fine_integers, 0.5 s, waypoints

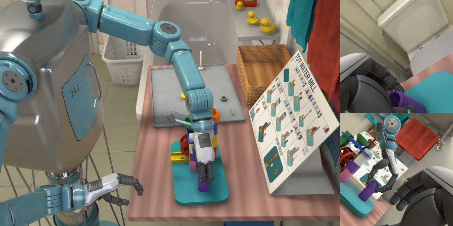R 309 -205 98, 60 30 -74, 66 34 67, 36, tips 15 21 125, 21 72 125, 5 73 126. L 493 -78 80, 0 0 -100, -36 93 1, 23, tips 22 -28 123, 20 -65 125, 3 -66 125. Base. Camera 579 -925 930, -16 79 -59, 98 18 -4
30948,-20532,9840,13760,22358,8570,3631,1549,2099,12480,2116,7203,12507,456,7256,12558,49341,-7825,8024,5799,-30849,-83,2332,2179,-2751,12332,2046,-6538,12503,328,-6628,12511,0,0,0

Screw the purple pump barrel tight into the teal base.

31029,-20496,9846,13765,22365,8561,3621,1534,2104,12483,2106,7275,12512,438,7248,12514,49504,-7650,8020,5235,-30948,-58,563,1415,-3180,12286,2141,-5820,12340,391,-6487,12499,25,4,1
